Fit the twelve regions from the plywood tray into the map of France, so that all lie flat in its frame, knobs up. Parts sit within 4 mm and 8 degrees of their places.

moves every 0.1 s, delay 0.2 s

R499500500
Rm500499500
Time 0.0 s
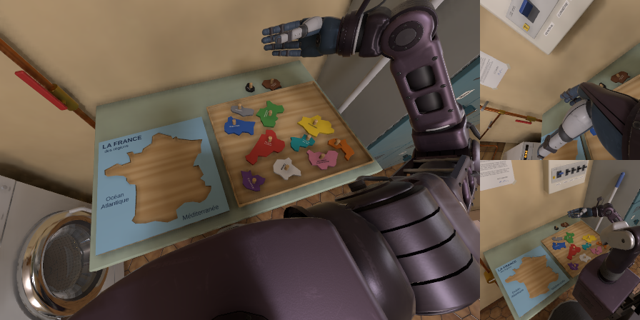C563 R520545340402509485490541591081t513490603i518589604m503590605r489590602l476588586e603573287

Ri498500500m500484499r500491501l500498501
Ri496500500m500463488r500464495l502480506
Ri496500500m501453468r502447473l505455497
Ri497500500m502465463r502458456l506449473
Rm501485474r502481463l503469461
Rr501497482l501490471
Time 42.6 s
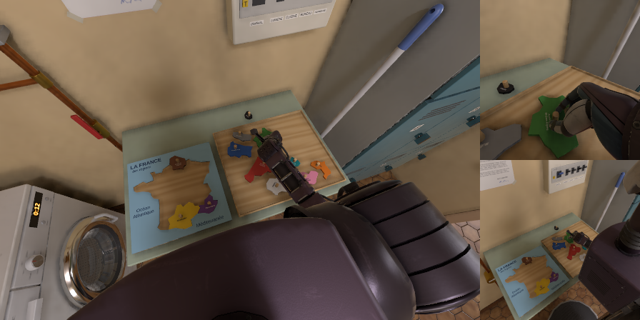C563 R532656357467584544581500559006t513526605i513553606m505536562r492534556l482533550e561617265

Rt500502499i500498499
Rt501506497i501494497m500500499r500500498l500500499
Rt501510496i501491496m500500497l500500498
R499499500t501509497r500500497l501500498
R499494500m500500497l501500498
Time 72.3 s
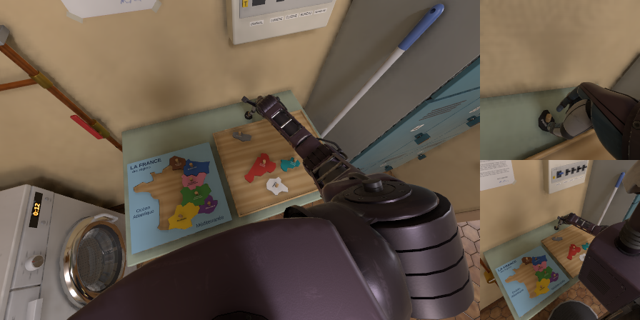C563 R519648390460590518541500591013t513521605i513557605m506536562r492534555l482533550e559602300

R499500499
hold
hold
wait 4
R497503502
R495508506
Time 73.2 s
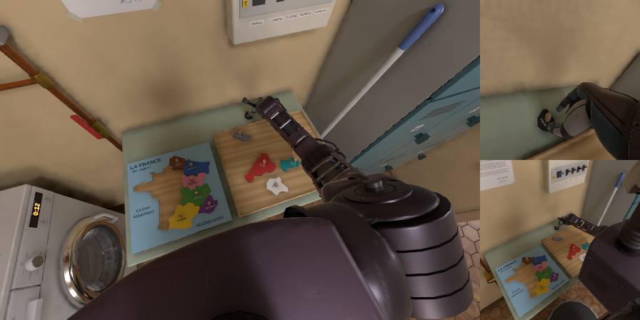C563 R519650390460590519542500591013t513521605i513557605m506536562r492534555l482533550e558602300

R494512507
R494513505t500501500i500498500
R496511502t500506499i501494499r500500499l500500499
R497506500t500501500i500499500r500499500l501500500
R499502500500500500500t500505499i500496499r500500499
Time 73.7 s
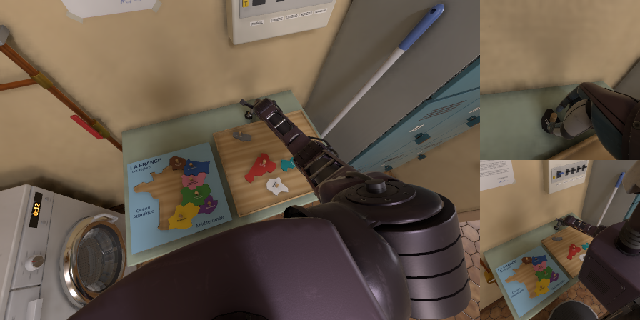C563 R517656393460590518542500591010t513523604i513555605m506536562r492534555l482533550e552601303

Rt500499500i500501500r500500501
Rt500503499i500496499r500501500
Rt500503501i500497501r500500501
Rt500503501
Rt499503501i500497501
Rt500505500i501494500
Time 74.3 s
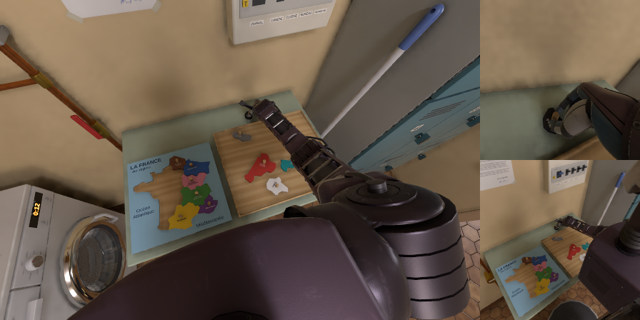C563 R517656393460590518542500591005t513526604i513552605m506536562r492534555l483533550e551601303

Ri501495500
Rt500505498i501494498r500500499
Rt501510496i502489495m500500498r500500497l500500498
Rm500500497
R499499499t501512496i501489496l500500498
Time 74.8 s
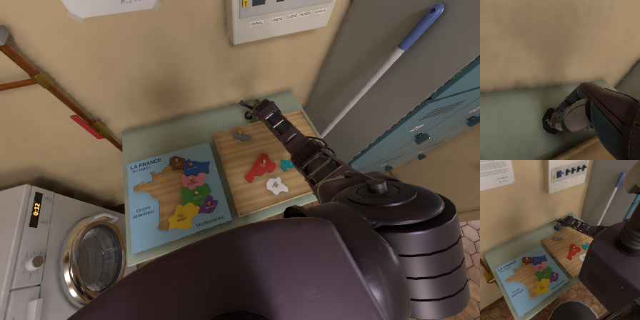C563 R517656393460590518542500591002t513529605i513549607m506536562r492534556l483533550e551601303

R499493498t501511497m500500497r500500498l500500498
R499487498r500500498
R500481499
R500477500m500500497r500500498l500500498e512495503
R499481499
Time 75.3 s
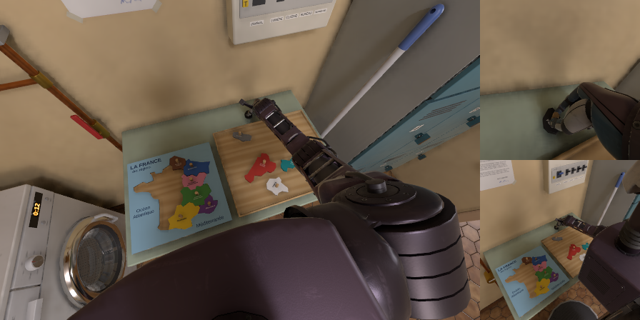C563 R516654393460590518542500591001t513529605i513549606m506536558r492534552l482533547e553601303

R499488499
R499495499m500500498r500500498l500501498
hold
hold
Rt502511497m500501499r499501499l500501499
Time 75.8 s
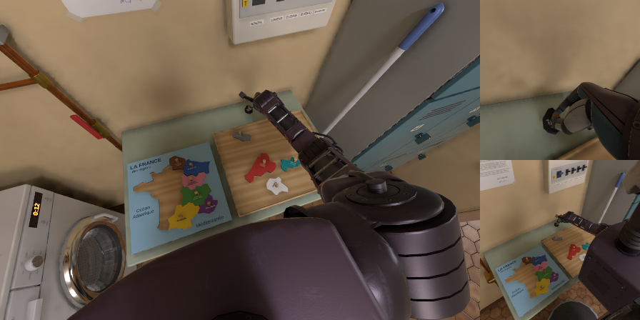C563 R516646393460590518542500591001t513529605i513549606m506537555r492534549l482533545e556600304

R499498498500499500500
R496496495500498500500
R491494491500496500500
R483495483500493500500r500501499
R475496475500489500500
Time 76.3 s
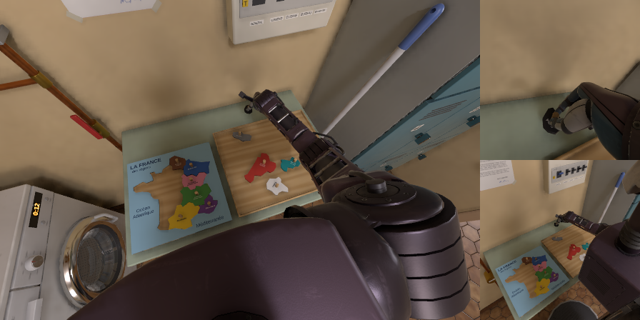C563 R515645391459590517539500592001t513529605i513549606m506538553r491534548l482535543e557600303

R466498466500484500500
R460499460500481500500
R457500457500480500500
R456499455500480500500e501504493
R455499454500479500500e498503496
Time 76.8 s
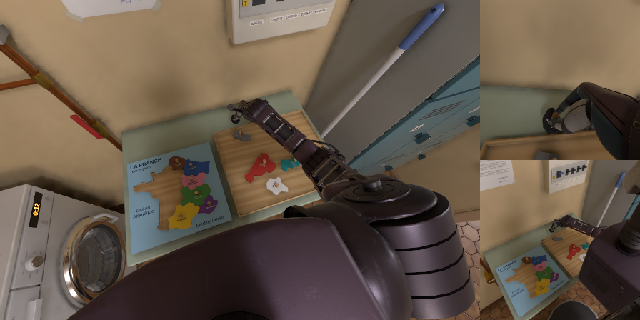C563 R497644374457590505511500599001t513529605i513549606m506538553r491535547l482535543e559604298

R455500455500479500500e494504497
R454500455499479500500e490504499
R454500455499479500500e487503500
R455499456500479500500e484503501
R455499456500480501500e481503501
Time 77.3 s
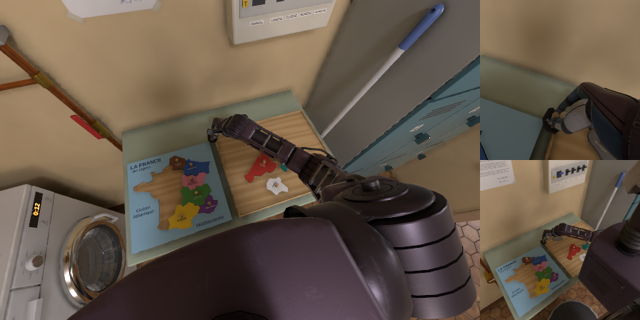C563 R475644352458590490477500597001t513529605i513549606m506538553r491535547l482535543e557606296

R455500456500480501500e478502502
R457501457500480500500
R463504463499483500500
R469507470499486500500
R478511479500490500500
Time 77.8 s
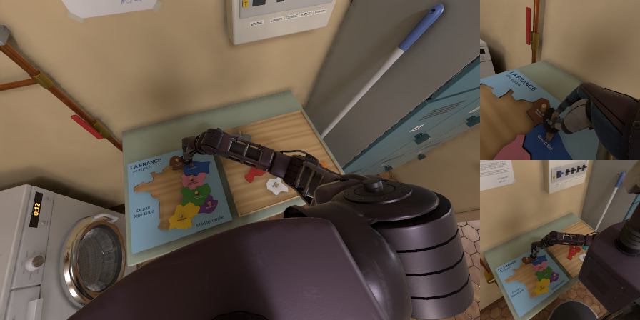C563 R450645327465590475441500581001t513529605i513549606m506538553r491535547l482535543e543608297

R486513487500494500500
R493512492500497500500
R497508496
R499505499
hold
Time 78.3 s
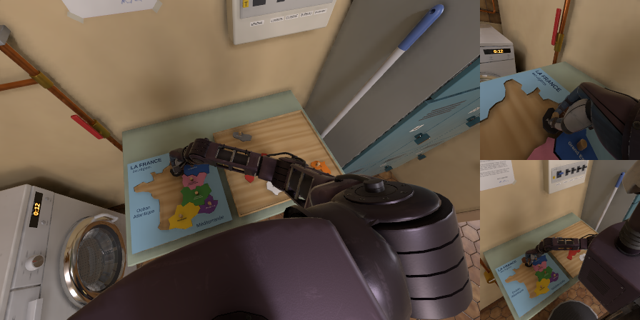C563 R443651320468590471433500574001t513529605i513549606m506538553r491535547l482535543e538608296

hold
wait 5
R500503500500499500500
R500505500500498500500
R499506499
R499506499
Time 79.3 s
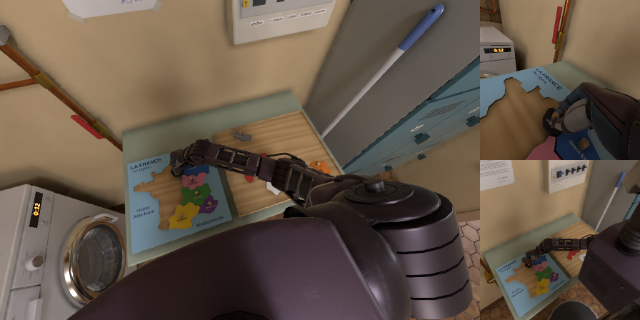C563 R444653321468590470432500573001t513529605i513549606m506538553r491535547l482535543e538608296

R501504500
R502502501
R502501501500501500500
R502501501
hold
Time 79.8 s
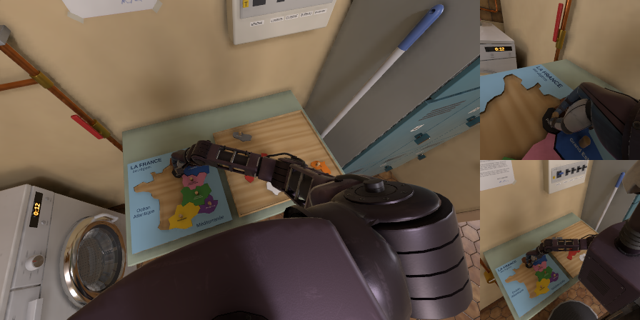C563 R444654321468590470432500573001t514529605i513549606m506538553r491535547l482535543e538608296

R501501500
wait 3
Rt500506498i501495498
Rt500499500i500499500
Rt500498500i500502500
Rt500496500i499504500
Rt499495500i499506500m500500502r500500501l500500501
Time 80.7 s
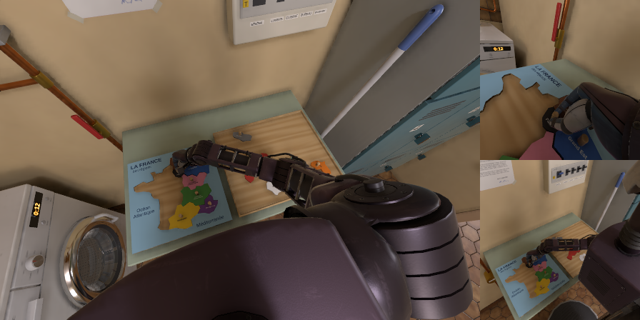C563 R445655321468590471432500574003t514528605i513550606m506538553r491535547l482535543e538608296

Rt499496500i499505500m500499504r500499505l501498502
Rt499498500i500502500r500499504l500498504
Rm499499506l500499503
Rr500500502l500500502
Rt500501500m500500504
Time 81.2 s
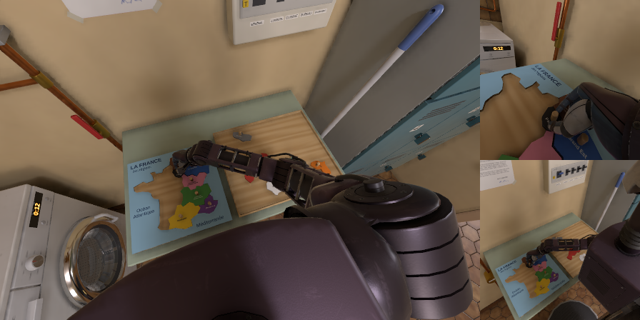C563 R445655321468590470432500574010t513523605i512555606m506537557r492534551l482533546e538608296

R499497499t500498500i500502500m500500502r500500502l500500501
R499491499i500502499r500500502l500500501
R503482499500503500500l500500501
R511474497500507501500m500501501r500500502l501500501
R526476493499514502500l501500501
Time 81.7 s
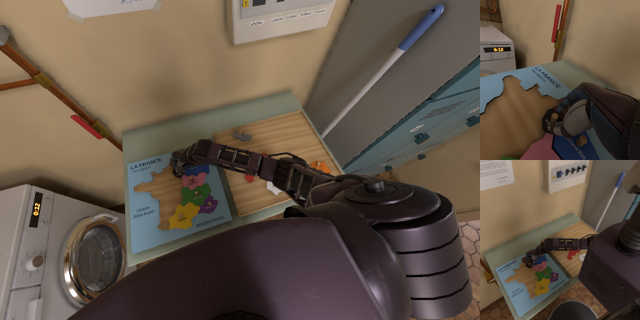C563 R445651321468590471433500575012t513522605i513557605m505536562r492534554l482533548e539608296

R544488489498523503500l500500501
R556497486498530504500l500500501
R561500484498534504500l500500501e545515442
R561501484499535504500e540509438
R560501484500535504500
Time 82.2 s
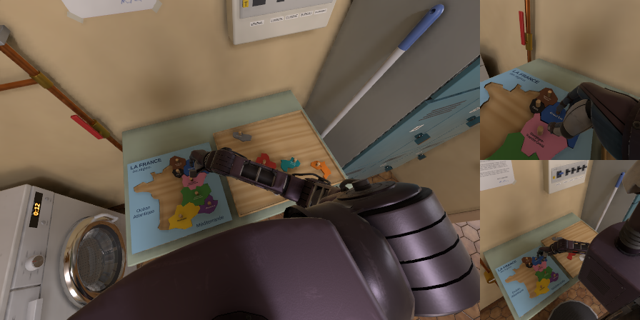C563 R468644316452587486472500596013t513521605i513558605m505537563r492534555l482533549e559615276

R561502484500535502500
R560502484500534501500
R560502485500534500500e513490439
R560501485500535499500e508488443
R558501485500535499500e499486444
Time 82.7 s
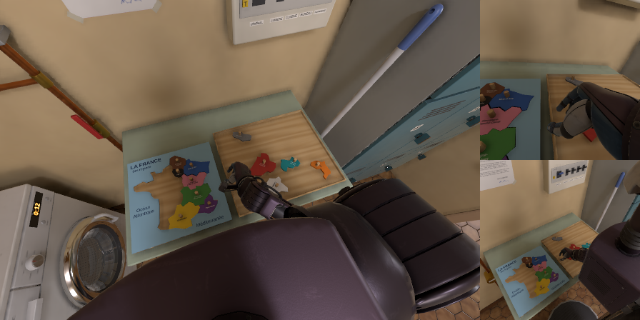C563 R501644309449584518533500594013t513521605i513558605m505537563r492534555l482533550e572614242

R557502485500535499500e487485440
R554503486500532499500e484486449
R546504488500528499500e490488467
R536506491500522499500e496492483
R527508494500517499500e497495489
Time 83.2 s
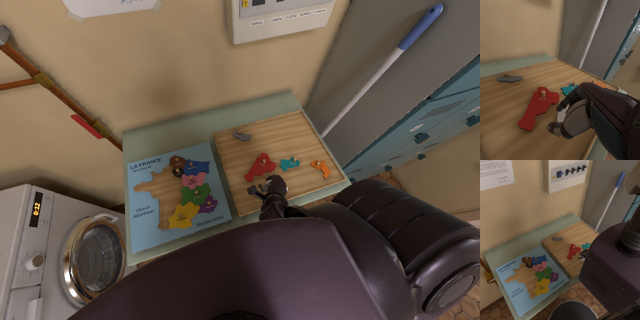C563 R528644303466585541577500564013t513521605i513558605m505537563r492534555l482533550e569607220

R517509496500511499500
R508508498500506499500
R502507499
R500504500
R499502501
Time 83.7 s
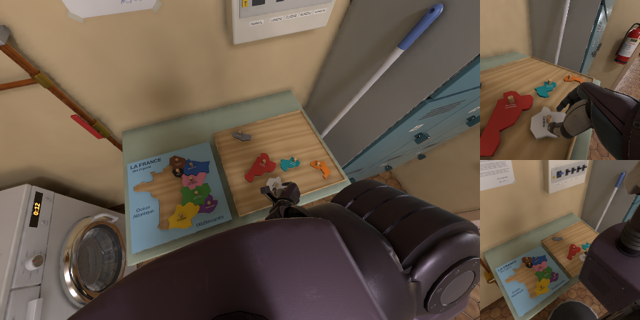C563 R539648301476585548589500545013t513521605i513558605m505537563r492534555l482533550e568605214

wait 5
R498500501
hold
hold
hold
R500505506499501500500
R500510510
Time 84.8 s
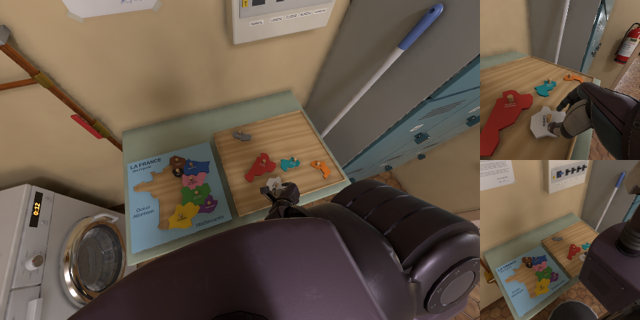C563 R539649301476585548589500545013t513521605i513558605m505537563r492534555l482533550e567605214

R499513511
R499513509t500503499i500497500
R499511505t500506499m500500499
R498507502t500502500m500499500
R498503501t500503499i500498499
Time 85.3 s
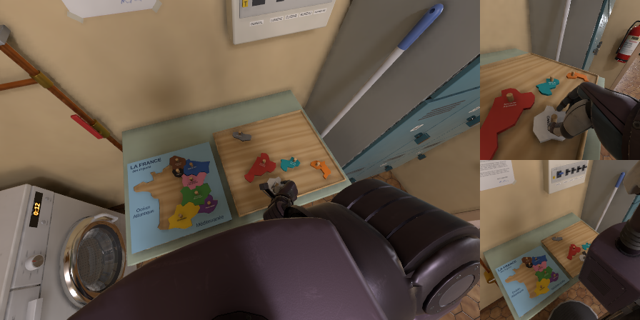C563 R540654305477585547590500544011t513523604i513556605m505537562r492534555l482533550e565608218

Rt500499500i500501500
Rt500503499i500497499m500500499
Rt500502501i500498501m500501500
hold
Rt500503501i500498501
Rt500505500i501495500
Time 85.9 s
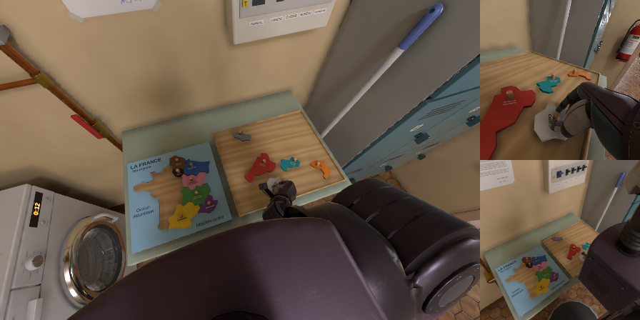C563 R539655305477585547590500544005t513527604i513553605m505536562r492534555l482533550e565608218

Rt500506500i501494500
Rt500502499i500498499
Rt500506498i500494498m500500499r500500499
Rt500510496i501490496m500500497r500500497l501500498
R499498501
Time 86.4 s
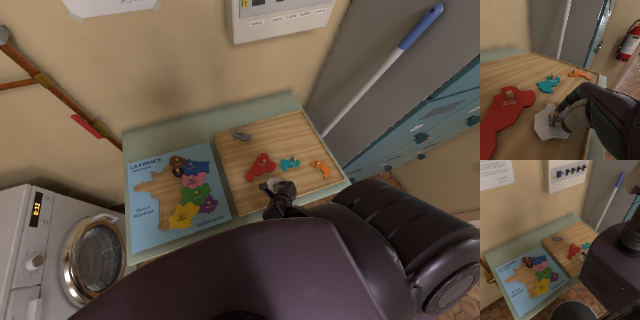C563 R539655305477585547590500544002t513529605i513551606m505537562r492534555l482533550e565608218

R499492500t501510497m500500497
R499486500m500500497r500500498l500500498e503499500
R498482500r500500498e504499501
R498482501
R499487501m500500497r500500498l500501498
